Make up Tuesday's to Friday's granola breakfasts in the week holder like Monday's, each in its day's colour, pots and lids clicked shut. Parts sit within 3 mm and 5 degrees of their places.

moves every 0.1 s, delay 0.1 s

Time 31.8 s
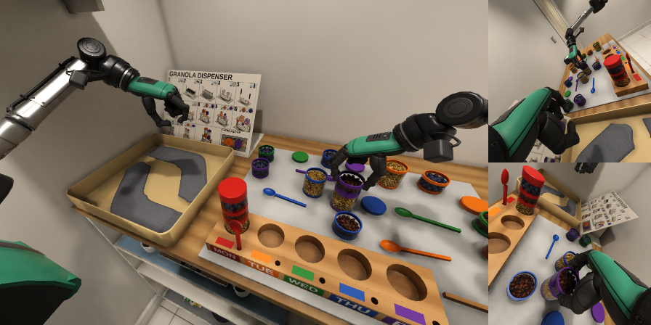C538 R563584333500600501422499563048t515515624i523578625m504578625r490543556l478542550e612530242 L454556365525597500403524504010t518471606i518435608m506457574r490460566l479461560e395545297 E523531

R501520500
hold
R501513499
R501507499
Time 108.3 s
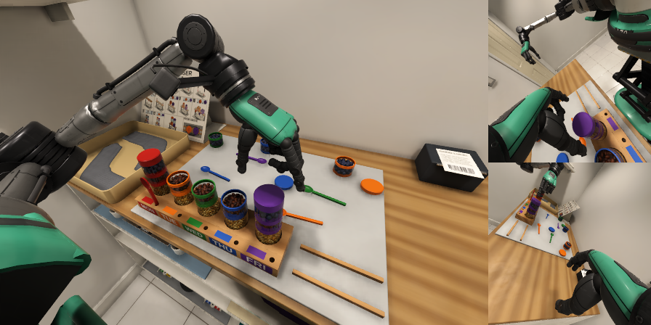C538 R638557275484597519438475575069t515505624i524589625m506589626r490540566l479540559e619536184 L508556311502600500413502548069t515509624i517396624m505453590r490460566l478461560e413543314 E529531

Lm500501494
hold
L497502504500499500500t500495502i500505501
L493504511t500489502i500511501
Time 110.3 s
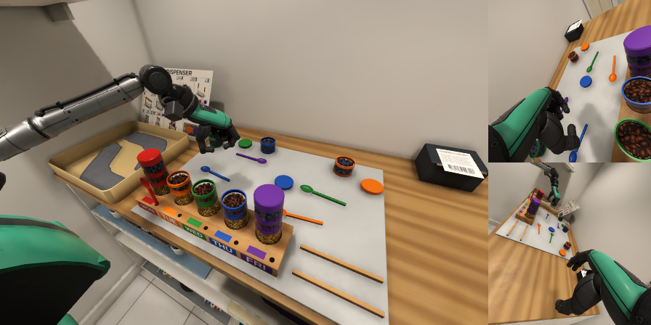C538 R638557275484597519438475575069t515505624i524589625m506589626r490540566l479540559e619536184 L480572357496600506407499462014t517475606i518436607m506457573r490460566l479461559e393539297 E529531

L483520525503481501500t501492497i502509496m500500498r500500498l500500499
L485522524502481501500t500499500i500499500m500500501r500500499l500501500
L487526522502481501500m500500501l500501500
L489529519502481501500i499495502r500500501l500500501
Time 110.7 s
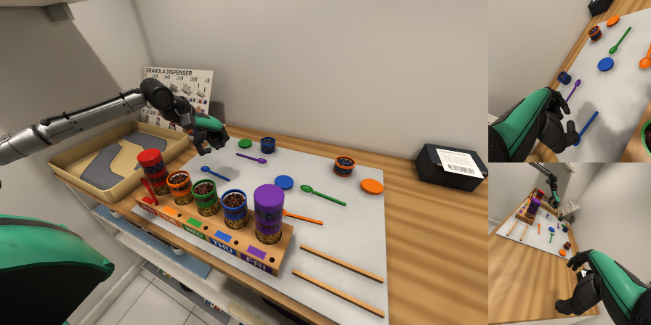C538 R638557275484597519438475575069t515505624i524589625m506589626r490540566l479540559e619536184 L473581369493599507424499435006t518469605i518438607m506457574r490460565l479461559e393540297 E529531

L490533515502483501500
L493534511502487501500
L496530506502492501500
L498523503501496501500
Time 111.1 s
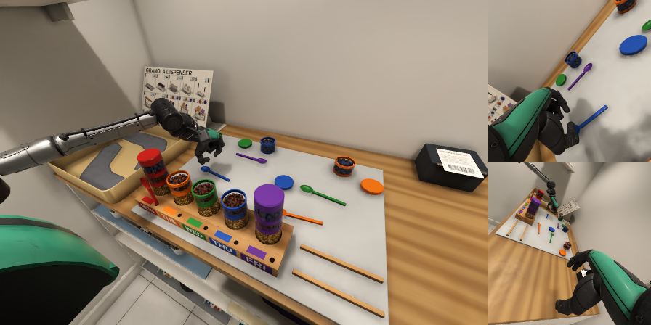C538 R638557275484597519438475575069t515505624i524589625m506589626r490540566l479540559e619536184 L469595375490599507439500420010t517471606i518435608m506457574r490460566l479461560e394542298 E529531

L499513501
hold
hold
hold
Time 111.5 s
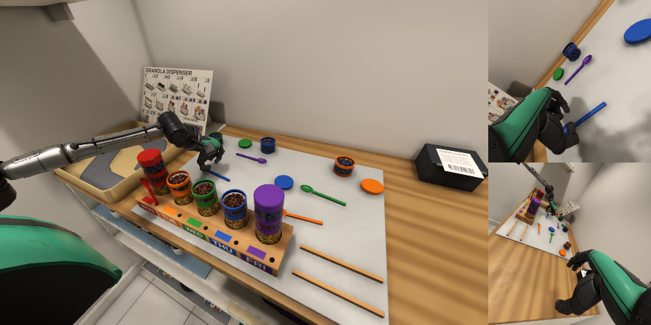C538 R638557275484597519438475575069t515505624i524589625m506589626r490540566l479540559e619536184 L469600375489599508441500419010t517471606i518435608m506457574r490460566l479461560e394543298 E529531

hold
L499509499
L498518498
L498520498
L499516500
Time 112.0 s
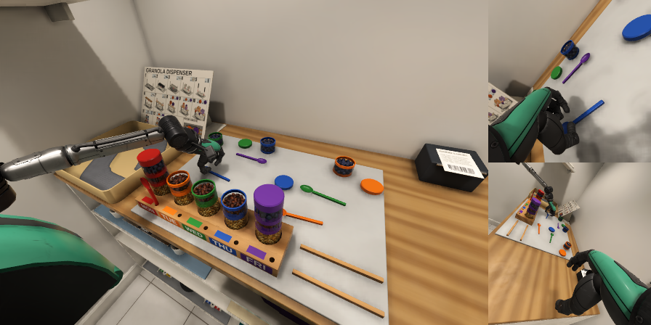C538 R638557275484597519438475575069t515505624i524589625m506589626r490540566l479540559e619536184 L468604375489599508441500419010t517471606i518435608m506457574r490460566l479461560e394544298 E529531

L500512500
L500509499
L500504500500499500500
L500503499
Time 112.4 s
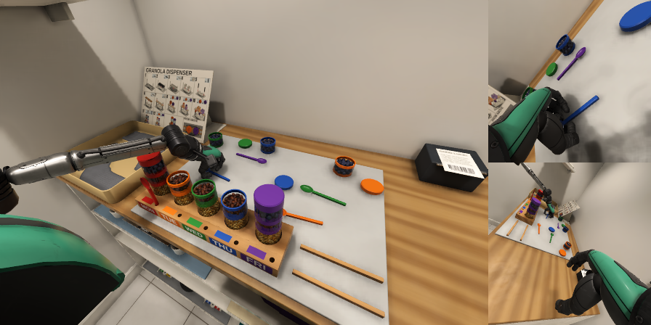C538 R638557275484597519438475575069t515505624i524589625m506589626r490540566l479540559e619536184 L468608375490599508441501419010t517471606i518436607m506457574r490460566l479461560e394545298 E529531

hold
Li499499501
Lt500498500i500502501
L499501499t500495500i500504501
L499499499
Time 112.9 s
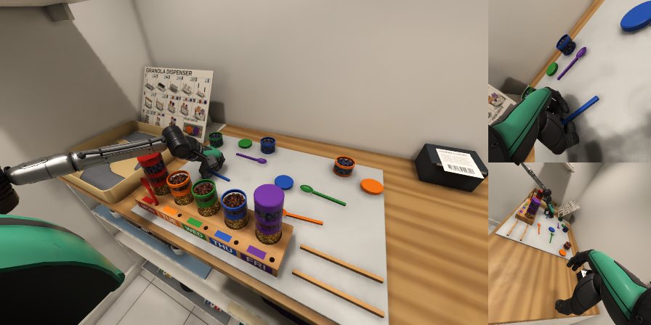C538 R638557275484597519438475575069t515505624i524589625m506589626r490540566l479540559e619536184 L468608375490599508442501419008t517469606i518436607m506457574r490460566l479461560e394545298 E529531

Li500504500
Lt500498500i500505500
L500500500
Lt500498500i500505500
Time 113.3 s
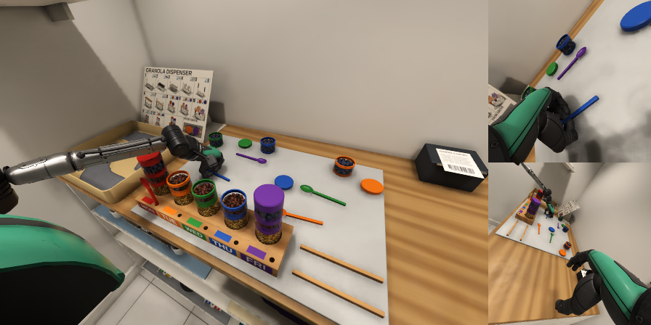C538 R638557275484597519438475575069t515505624i524589625m506589626r490540566l479540559e619536184 L468608375489599508442500419002t517465606i518441608m506457574r490460566l479461560e394545298 E529531

Lt500498500i500505500
Lt500498500i500505500
Lt500502500i500501500
Lt500501499i500501499m500500498r500500498l500500498
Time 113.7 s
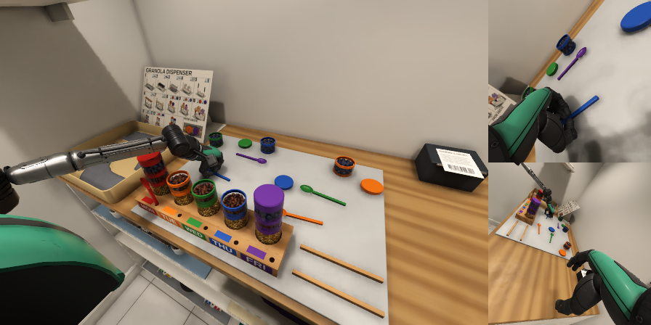C538 R638557275484597519438475575069t515505624i524589625m506589626r490540566l479540559e619536184 L468608375489599508442500419000t517464607i518444608m506457574r490460566l479461560e394545298 E529531

hold
Lt500498499i500502499m500500497r500500497l500500498
Lr500499498l500499498
Lm500500498
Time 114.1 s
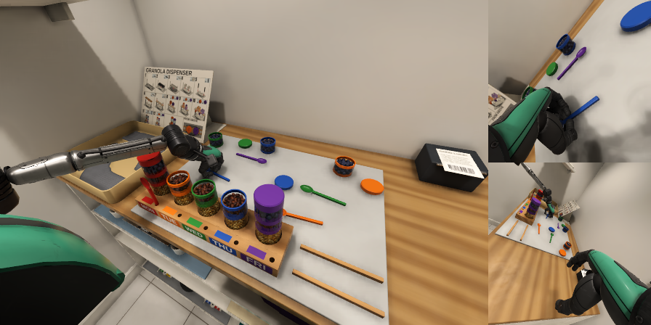C538 R638557275484597519438475575069t515505624i524589625m506589626r490540566l479540559e619536184 L468608375489599508442500419000t517465606i519444608m506457572r490460564l478461558e394545298 E529531

L500499500
L500497500
L500492500
L500485500
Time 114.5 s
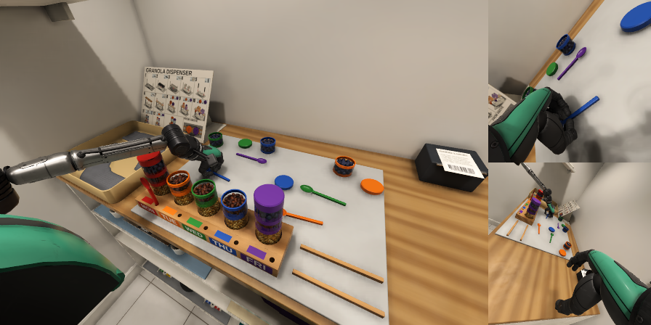C538 R638557275484597519438475575069t515505624i524589625m506589626r490540566l479540559e619536184 L468607375489599507442500419000t517465606i519445608m506457570r490459563l478460557e394545298 E529531

L501477499500501499500
L507466495498504497500
L513458491496507496500
L519459488495511494500
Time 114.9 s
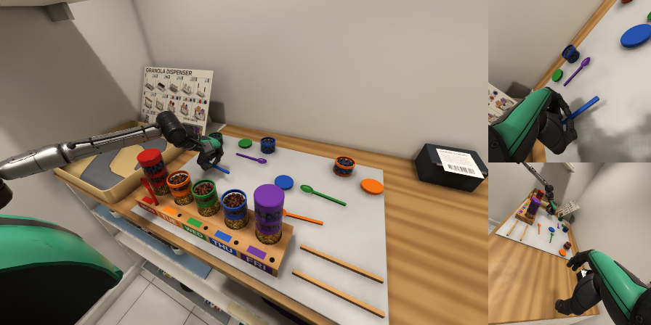C538 R638557275484597519438475575069t515505624i524589625m506589626r490540566l479540559e619536184 L471594373493600506438500422000t517465606i519445608m506457570r490459563l478460557e394542298 E529531

L522465486494515493500
L523472485495517495500e504497506
L523476485497519497500
L523480484499519499500
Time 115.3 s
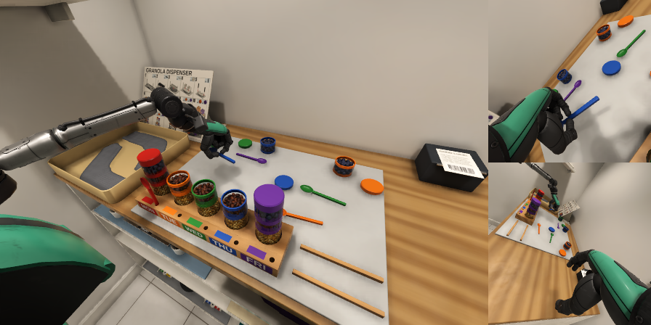C538 R638557275484597519438475575069t515505624i524589625m506589626r490540566l479540559e619536184 L480582366500600501421500438000t517465606i519445608m506457570r490459563l478460557e395541300 E529531

L523483483499520500500
L524483483500520500500
L525484484500519499500
L525485483500519499500
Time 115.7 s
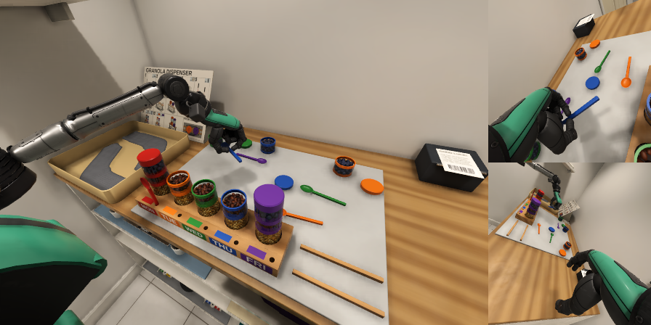C538 R638557275484597519438475575069t515505624i524589625m506589626r490540566l479540559e619536184 L490575359500600501407500462000t517465606i519445608m506457570r490459563l478460557e400543304 E529531

L525485483501519499500
L525486482505518498500
L524486481509516496500
L524486480512514495500
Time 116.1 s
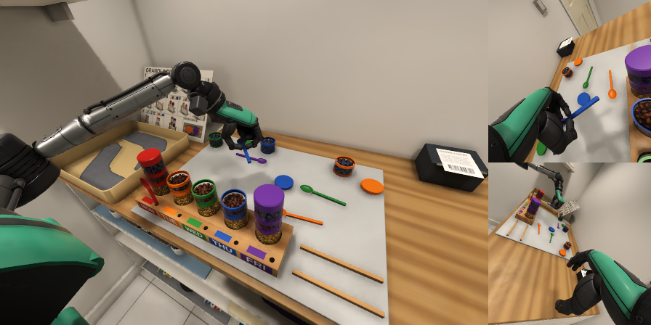C538 R638557275484597519438475575069t515505624i524589625m506589626r490540566l479540559e619536183 L500569352504600507401504487000t517465606i519445608m506457570r490459563l478460557e404544308 E529531

L524486480513512495500
L524486480515510494500
L524486480516508494500e498496499
L524487480517508494500
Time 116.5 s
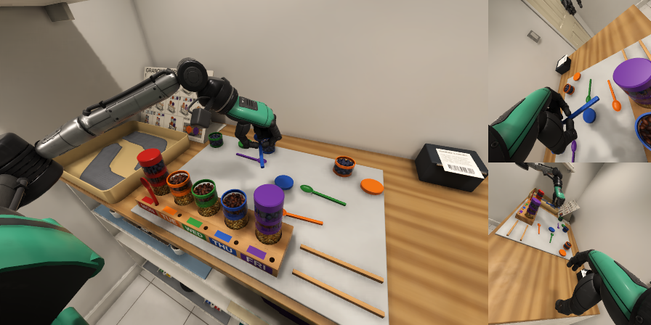C538 R638557275484597519438475575069t515505624i524589625m506589626r490540566l479540559e619536184 L510563345513596526401513504000t517465606i519445608m506457570r490459563l478460557e404544308 E529531

L524487480517508494500
L524487480517508494500
L524487480517507494500
L524487481518506494500
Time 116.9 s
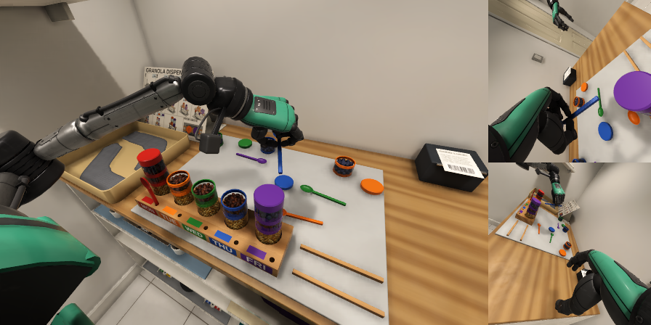C538 R638557275484597519438475575069t515505624i524589625m506589626r490540566l479540559e619536184 L521558337525585547403518519000t517465606i519445608m506457570r490459563l478460557e406544310 E529531

L524488480518505495500
L525488480518505495500
L525488480518505496500
L524489481519505496500
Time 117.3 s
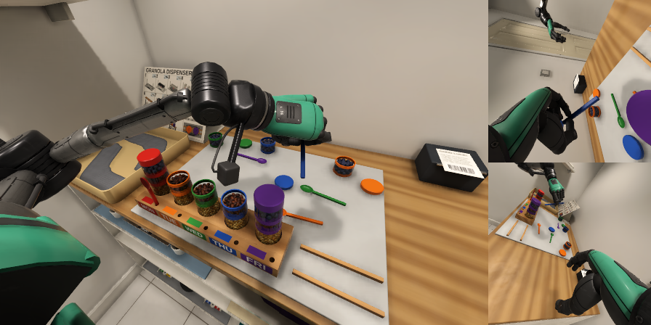C538 R638557275484597519438475575069t515505624i524589625m506589626r490540566l479540559e619536184 L531552330534568564406518530000t517465606i519445608m506457570r490459563l478460557e412546313 E529531

L524489481519505496500
L524489481519504496500
L525489481519502496500e529507513
L525489481519500495500
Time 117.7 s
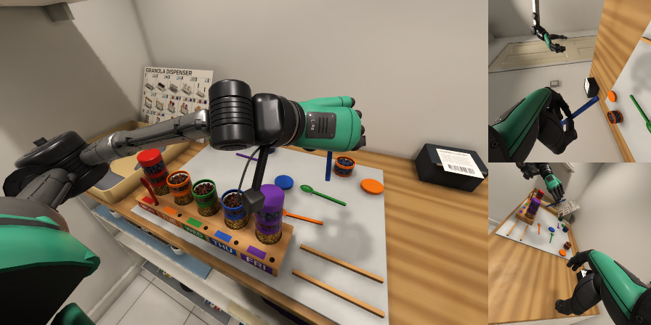C538 R638557275484597519438475575069t515505624i524589625m506589626r490540566l479540559e619536184 L541547322541547578409514539000t517465606i519445608m506457570r490459563l478460557e422549318 E529531

L526488481519499495500
L526488481519499496500
L525489481520499496500
L525489481520499495500
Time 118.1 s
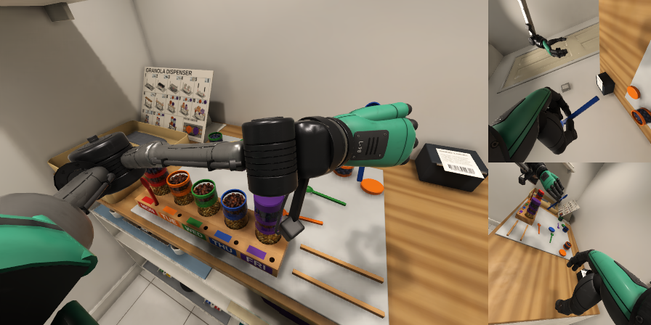C538 R638557275484597519438475575069t515505624i524589625m506589626r490540566l479540559e619536184 L551541315542522588409509541000t517465606i519445608m506457570r490459563l478460557e438553322 E529531

L526488480519499495500
L530486479519499496500
L533485477518499496500e549497499
L532485477514499497500
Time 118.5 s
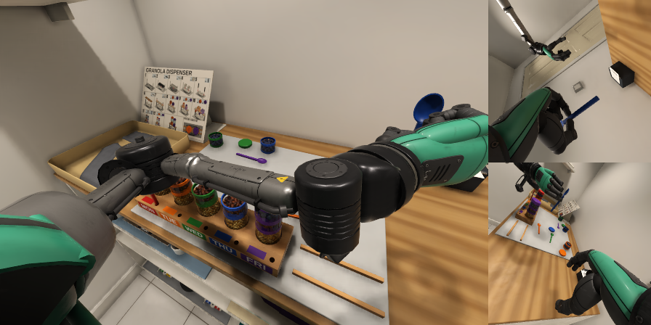C538 R638557275484597519438475575069t515505624i524589625m506589626r490540566l479540559e619536184 L562536308541498591409505541000t517465606i519445608m506457570r490459563l478460557e452555323 E529531

L528485480509499498500
L521488485504500499500
L513492490
L506496495
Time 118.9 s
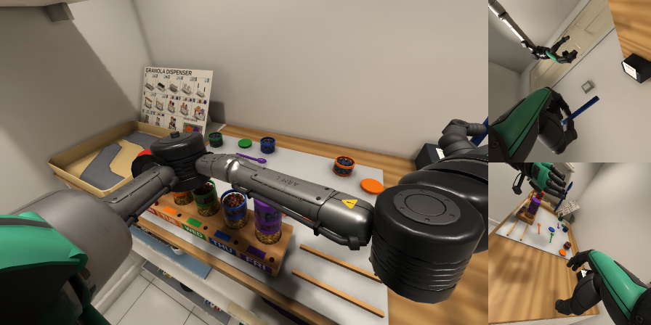C538 R638557275484597519438475575069t515505624i524589625m506589626r490540566l479540559e619536184 L572530300540487591409503541000t517465606i519445608m506457570r490459563l478460557e469553321 E529531

hold
L500500500501500500500
hold
hold
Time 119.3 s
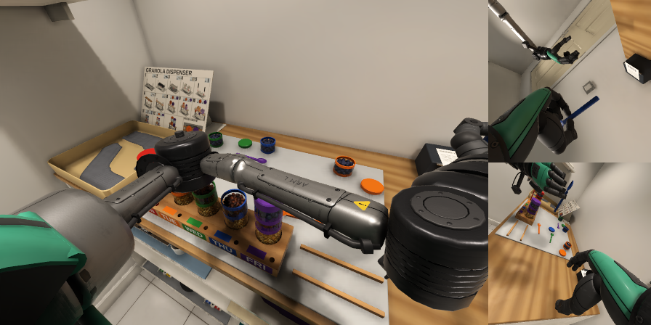C538 R638557275484597519438475575069t515505624i524589625m506589626r490540566l479540559e619536184 L573530299540486591409502541000t517465606i519445608m506457570r490459563l478460557e471553320 E529531

hold
B498504500
B495511500
L498499500 B492520500
B488528500
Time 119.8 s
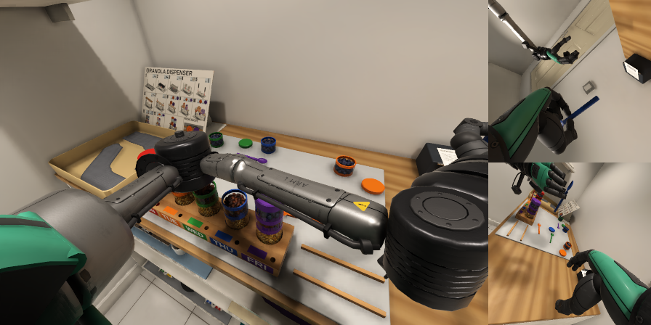C538 R638558275484597519438475575069t515505624i524589625m506589626r490540566l479540559e618536184 L573530299540487591409502541000t517465606i519445608m506457570r490459563l478460557e470553320 E529531

B485535500
B482542500
B480547499
B478551499
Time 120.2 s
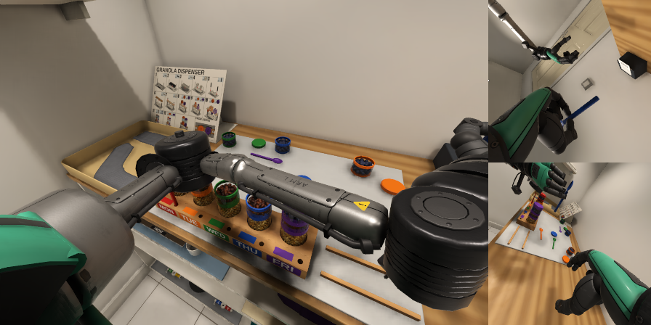C538 R638557275484597519438475575069t515505624i524589625m506589626r490540566l479540559e616536184 L573530299540486591409502541000t517465606i519445608m506457570r490459563l478460557e468553321 E529531

B477554500
B476556500
B476556500
B476555499
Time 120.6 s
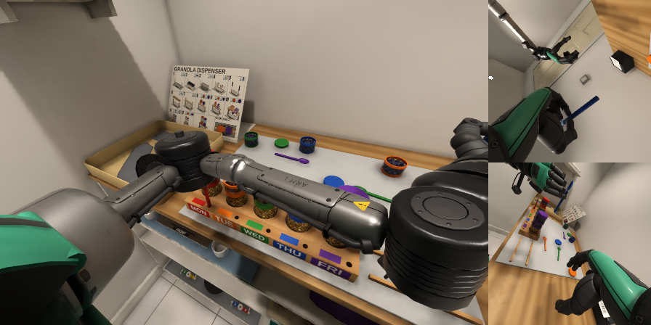C538 R638557275484597519438475575069t515505624i524589625m506589626r490540566l479540559e619536184 L573529299540486591409502541000t517465606i519445608m506457570r490459563l478460557e471553320 E529531

B477553500
B478550500
B481546500
B483540499
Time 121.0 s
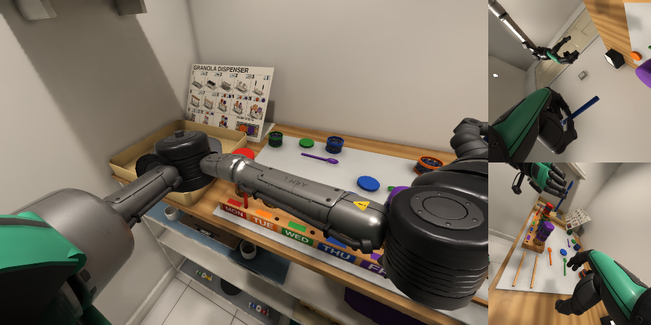C538 R638557275484597519438475575069t515505624i524589625m506589626r490540566l479540559e617536184 L573529299540486591409502541000t517465606i519445608m506457570r490459563l478460557e469553321 E529531

B486533500
B489525500
B493518500
B496509500
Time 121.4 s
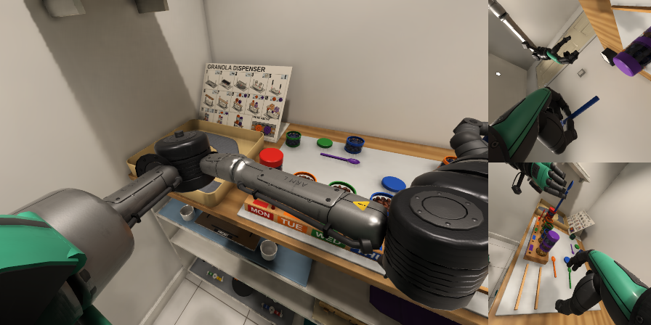C538 R638557275484597519438475575069t515505624i524589625m506589626r490540566l479540559e620536184 L573529299540486591409503541000t517465606i519445608m506457570r490459563l478460557e472553320 E529531

hold
hold
hold
hold
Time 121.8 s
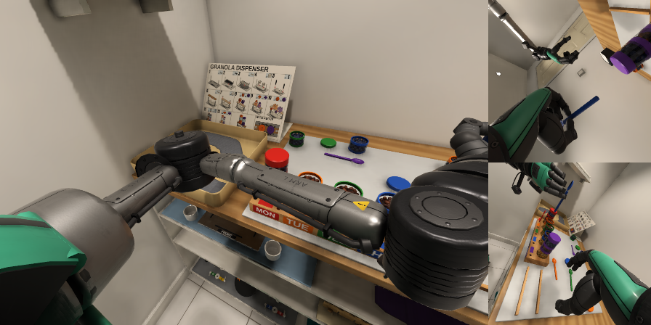C538 R638557275484597519438475575069t515505624i524589625m506589626r490540566l479540559e619536184 L573530299540486590409502541000t517465606i519445608m506457570r490459563l478460557e471553320 E529531

hold
L498508500
L500518500
L501532500
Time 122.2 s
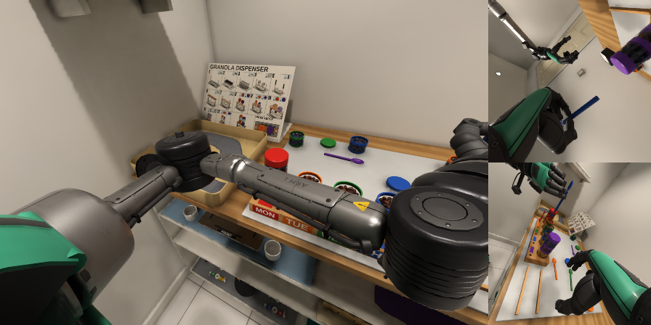C538 R638557275484597519438475575069t515505624i524589625m506589626r490540566l479540559e619536184 L573530299540486591409502541000t517465606i519445608m506457570r490459563l478460557e471553320 E529531

L500542499
L499550499e490523495
L499552500e490522494
L500552500e491522493
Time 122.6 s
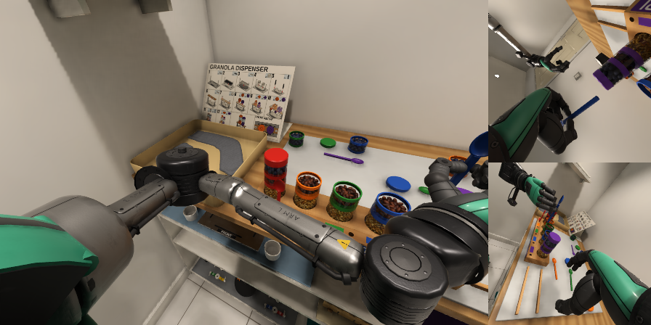C538 R638557275484597519438475575069t515505624i524589625m506589626r490540566l479540559e619536184 L573549299540486591409502541000t517465606i519445608m506457570r490459563l478460557e467564318 E529531

L500551499e492522493
L500544499e494518493
L500536500e495514494
L499525500
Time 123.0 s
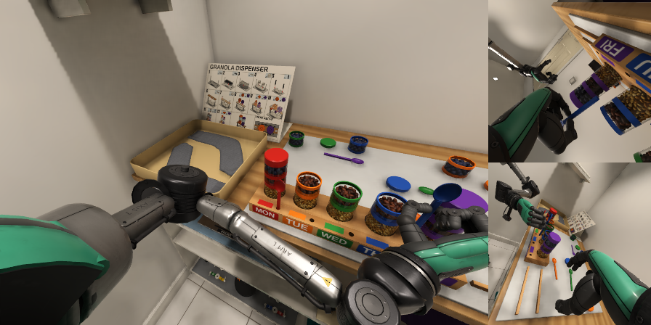C538 R638557275484597519438475575069t515505624i524589625m506589626r490540566l479540559e619536184 L573567299540487591409503541000t517465606i519445608m506457570r490459563l478460557e464570316 E529531

L499517499
L500508499
hold
hold
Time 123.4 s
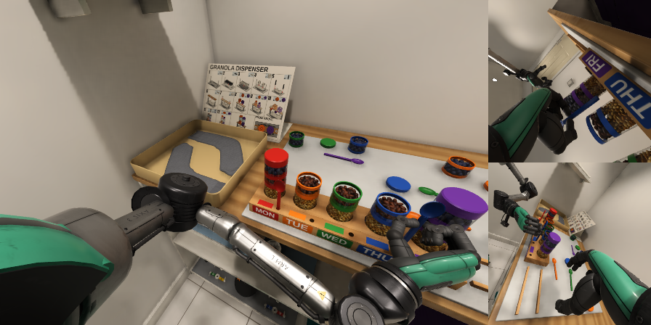C538 R638557275484597519438475575069t515505624i524589625m506589626r490540566l479540559e619536184 L573575299540487591409503541000t517465606i519445608m506457570r490459563l478460557e464573314 E529531

hold
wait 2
L500498501
hold
hold
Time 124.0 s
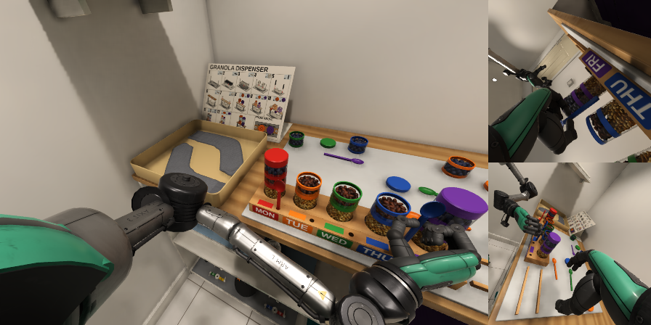C538 R638557275484597519438475575069t515505624i524589625m506589626r490540566l479540559e619536184 L573574300540487591409503541000t517465606i519445608m506457570r490459563l478460557e464573314 E529531

hold
L499506498
L498512496
L498514496
L498512498
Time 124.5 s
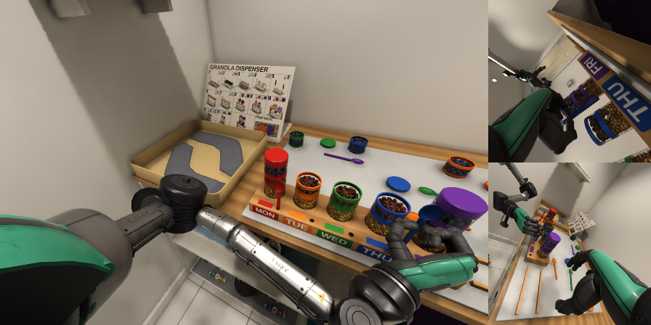C538 R638557275484597519438475575069t515505624i524589625m506589626r490540566l479540559e619536184 L573577299540487591409503541000t517465606i519445608m506457570r490459563l478460557e463574314 E529531

L499510499
L500507500
L500503500
hold
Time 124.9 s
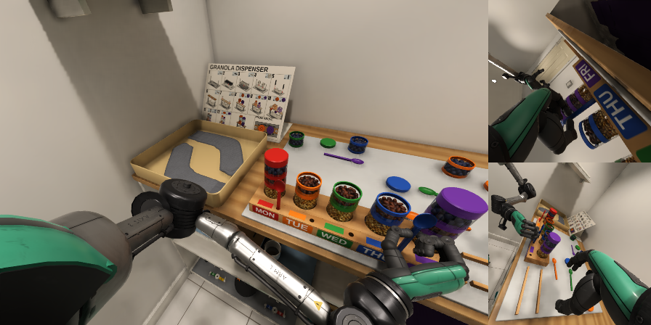C538 R638557275484597519438475575069t515505624i524589625m506589626r490540566l479540559e619536184 L573581298540487591409503541000t517465606i519445608m506457570r490459563l478460557e463576313 E529531

hold
L500506500500499500500
L500512500500498500500e504503498
L500513499
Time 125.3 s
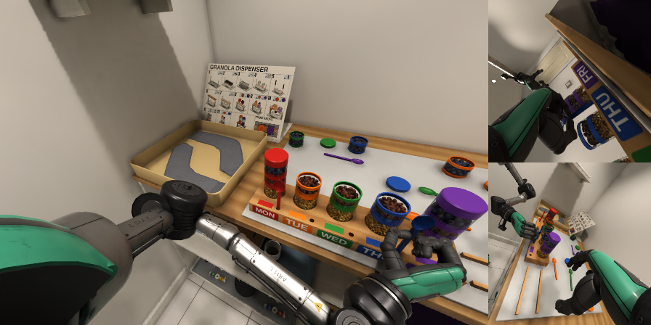C538 R638557275484597519438475575069t515505624i524589625m506589626r490540566l479540559e619536184 L573584298539487591408503540000t517465606i519445608m506457570r490459563l478460557e463577312 E529531

L500510500
L500506500
hold
hold
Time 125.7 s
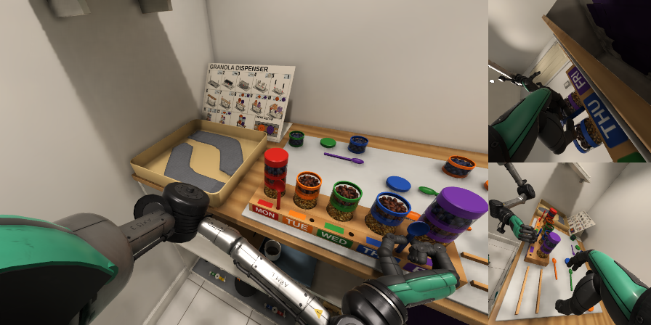C538 R638557275484597519438475575069t515505624i524589625m506589626r490540566l479540559e619536184 L573586298539487591408503539000t517465606i519445608m506457570r490459563l478460557e464578311 E529531

hold
Lt500499500
Lt499500500i500501500
L499500500t500501500i500499500
Lt500502500i500498500
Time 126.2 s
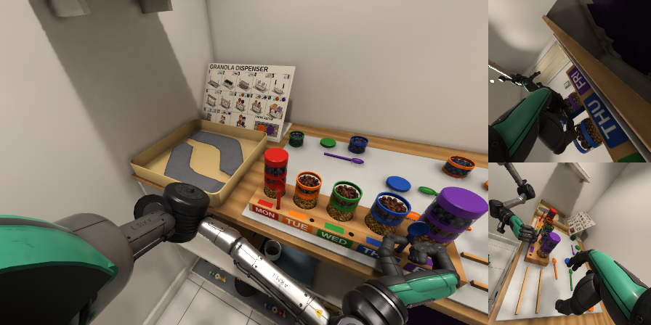C538 R638557275484597519438475575069t515505624i524589625m506589626r490540566l479540559e619536184 L573586298539487591408503539000t517465606i519445608m506457570r490459563l478460557e464578311 E529531

Lt500503500i499496500
Lt500508501i499490500m500500502r500500502l500500501
Lt500509500i499489500
Lt500506501i499492500m500500502r500500502l501501502
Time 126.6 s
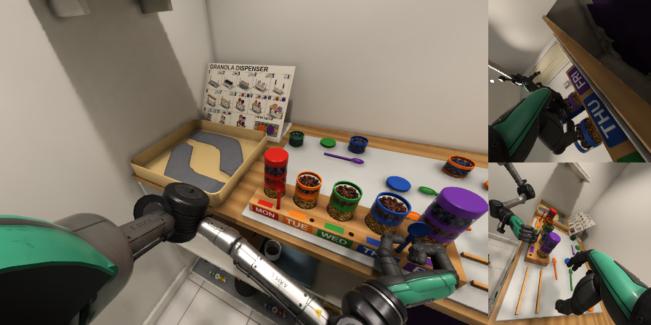C538 R638557275484597519438475575069t515505624i524589625m506589626r490540566l479540559e619536184 L573586298539487591408503539005t517469606i518440608m506457571r490459563l478460557e464578311 E529531

Lt500502500m500500502l501501502
Lr500501501
hold
Lr500500501
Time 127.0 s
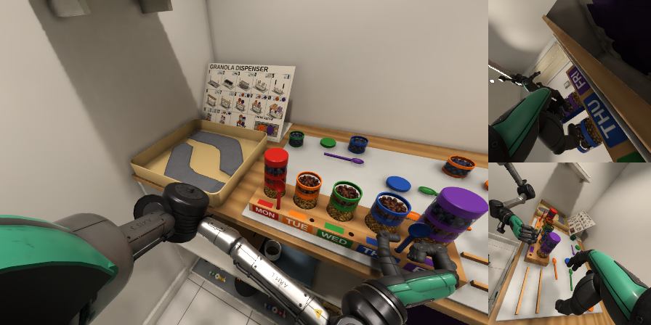C538 R638557275484597519438475575069t515505624i524589625m506589626r490540566l479540559e619536184 L573587298539487591408503539015t517474607i517432608m506457574r490460565l479461559e464578311 E529531

hold
hold
hold
Lt501495500i501505500
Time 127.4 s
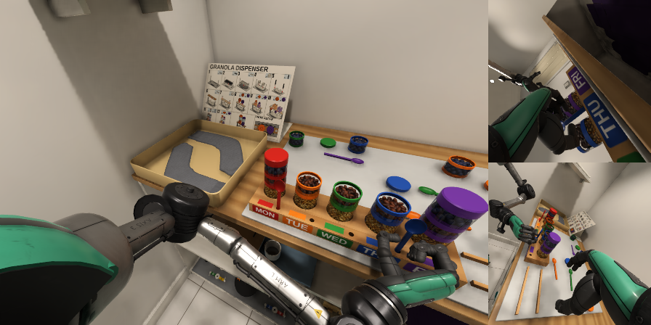C538 R638557275484597519438475575069t515505624i524589625m506589626r490540566l479540559e619536184 L573586298539487591408503539015t517474607i517432608m506457574r490460566l479461559e464578311 E529531

hold
Li501505500
Li500505500
Lt500499500i500505500
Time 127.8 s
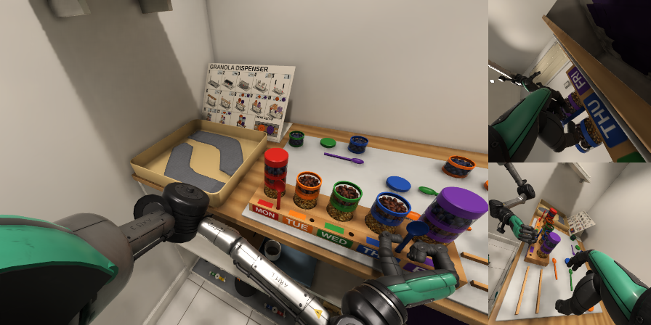C538 R638557275484597519438475575069t515505624i524589625m506589626r490540566l479540559e619536184 L573586298539487591408503539008t518470607i518437608m506457574r490460566l479461559e464578311 E529531

Lt500498500i501505500
Lt500497500i501505500
Lt500496500i501505500
Lt500496500i500505500
